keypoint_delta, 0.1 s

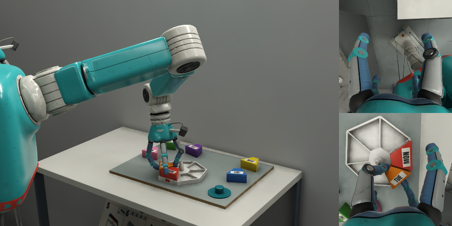R -27 578 1288, 9 98 -16, -100 8 -4, 38, tips 0 -26 123, 79 0 120, 0 25 123, -80 0 119. L -530 340 1357, 0 100 0, 100 0 10, 126, tips 0 73 123, 73 0 123, 0 -73 123, -73 0 123. Base. Camera 621, -1 31 95, 100 3 0

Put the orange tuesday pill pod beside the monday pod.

R500503501485502499515499500t500506498i500500500m500491497r500500500 L500500500 B500500500
